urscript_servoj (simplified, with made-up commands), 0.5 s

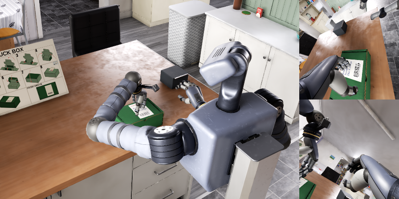R joints 1 39 -36 133 -63 -49 82, 504 -170 1138, 92 2 -39, 39 1 92, 28, tips 15 25 124, 21 68 125, 4 68 125, -13 68 121, -27 71 110. L joints 67 19 -68 84 63 -73 9, 580 -3 1047, -9 11 -99, -64 76 14, 67, tips 15 -6 124, 21 -87 125, 4 -87 125, -12 -87 121, -28 -90 109. Torso joints 817. Base. Camera -650 804 2129, 67 -47 -57, -54 -84 6
right: servoj([0.0125, 0.6794, -0.6288, 2.3157, -1.1029, -0.8556, 1.4280])
right: rq_move(180)
right: set_thumb([0.015, 0.025, 0.124])
right: set_index([0.021, 0.068, 0.125])
right: set_middle([0.004, 0.068, 0.125])
right: set_ring([-0.013, 0.068, 0.121])
right: set_little([-0.027, 0.071, 0.110])
left: servoj([1.1776, 0.3345, -1.1828, 1.4677, 1.0938, -1.2686, 0.1503])
left: rq_move(78)
left: set_thumb([0.015, -0.006, 0.124])
left: set_index([0.021, -0.087, 0.125])
left: set_middle([0.004, -0.087, 0.125])
left: set_ring([-0.012, -0.087, 0.121])
left: set_little([-0.028, -0.090, 0.109])
set_torso([0.817])
set_base([0.000, 0.000, 0.0000])

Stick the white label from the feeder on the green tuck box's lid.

right: set_middle([0.004, 0.069, 0.126])
right: set_ring([-0.013, 0.069, 0.121])
right: set_little([-0.028, 0.071, 0.109])
left: servoj([1.1474, 0.3642, -1.1914, 1.5649, 1.0617, -1.2806, 0.2149])
left: rq_move(77)
left: set_index([0.021, -0.088, 0.125])
left: set_middle([0.004, -0.088, 0.125])
left: set_ring([-0.012, -0.088, 0.121])
set_base([0.000, 0.000, -0.0001])
